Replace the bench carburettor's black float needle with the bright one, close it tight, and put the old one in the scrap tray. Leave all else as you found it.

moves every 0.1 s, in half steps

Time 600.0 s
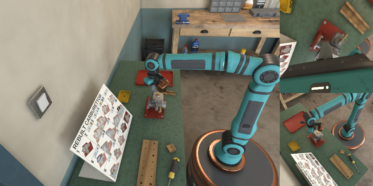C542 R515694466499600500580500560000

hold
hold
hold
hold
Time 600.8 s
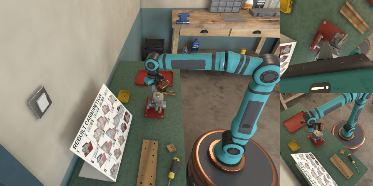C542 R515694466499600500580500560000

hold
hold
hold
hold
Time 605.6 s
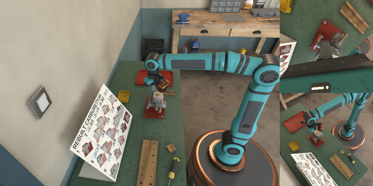C542 R515694466500600500580500560000

hold
hold
hold
hold
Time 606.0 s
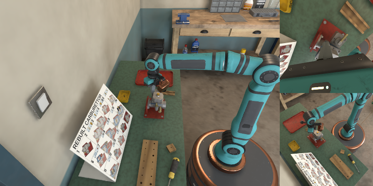C542 R515694466500600500580500560000

hold
hold
hold
hold
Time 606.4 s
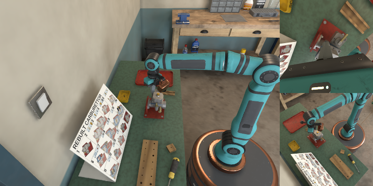C542 R515694466500600500580500560000

hold
hold
hold
hold
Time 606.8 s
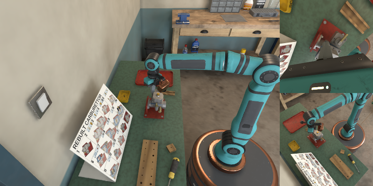C542 R515694466500600500580500560000

hold
hold
hold
hold
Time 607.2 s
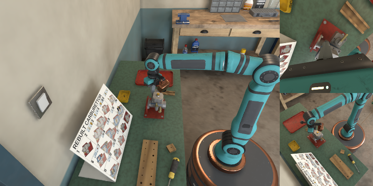C542 R515694466500600500580500560000

hold
hold
hold
hold
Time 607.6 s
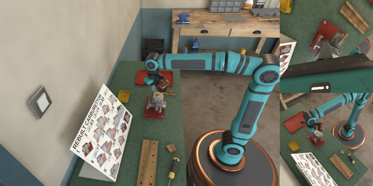C542 R515694466500600500580500560000

hold
hold
hold
hold
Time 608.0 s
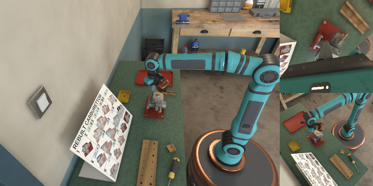C542 R515694466500600500580500560000

hold
hold
R502498500
hold
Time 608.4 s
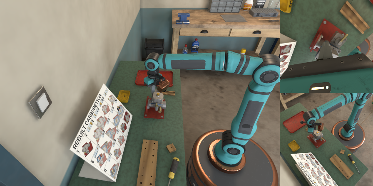C542 R515694466500600500580500560000

hold
R500498502
hold
R500498502
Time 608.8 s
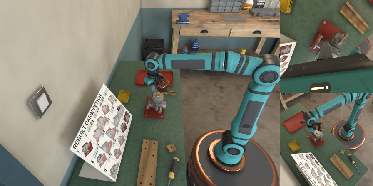C542 R515694466500600500580500560000

hold
R500498502
R500498502
R498498502
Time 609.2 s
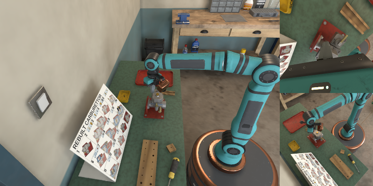C542 R515694466500600500580500560000

R500498502
R500498502
R500498504
R498498504
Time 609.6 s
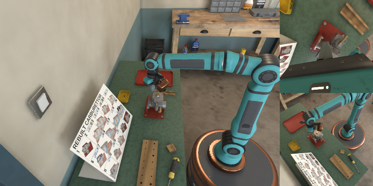C542 R515694467500600500580500560000

R498496504500500500520
hold
R500494502
R500494500
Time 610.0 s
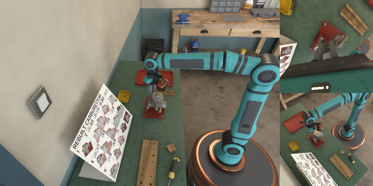C542 R514694467500600500580500560020

R500494500
hold
hold
hold
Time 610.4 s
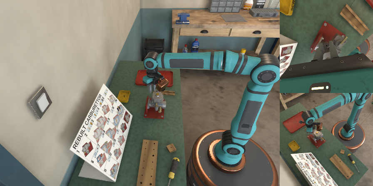C542 R514693467500600500580500560020

hold
hold
hold
hold
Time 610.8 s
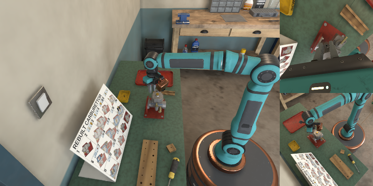C542 R514693467500600500580500560020

hold
hold
hold
hold
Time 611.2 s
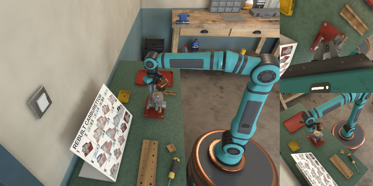C542 R514693467500600500580500560020

hold
hold
hold
hold
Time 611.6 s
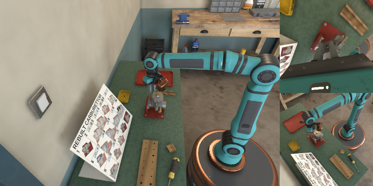C542 R514693467500600500580500560020

hold
hold
hold
hold
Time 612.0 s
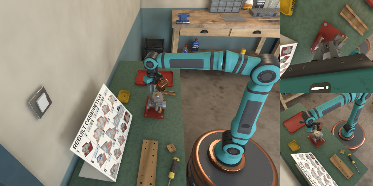C542 R514693467500600500580500560020

hold
hold
hold
hold
